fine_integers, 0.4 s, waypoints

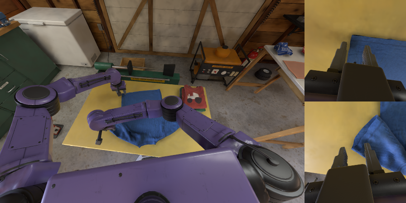R 353 230 42, 13 9 -99, 1 -100 -9, 39. L 624 158 48, 14 -1 -99, 0 -100 1, 37. Base. Head -8 58. Camera 119 -9 682, 53 -7 -85, -14 -99 0
35253,22967,4239,-30410,-84,-2068,3938,62422,15752,4792,31284,43,2128,3659,0,0,0,-1385,10106

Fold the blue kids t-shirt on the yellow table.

35095,22968,1673,-30410,-81,-2068,3938,62538,16256,1477,31288,46,2111,3659,1,0,1,-1388,10100
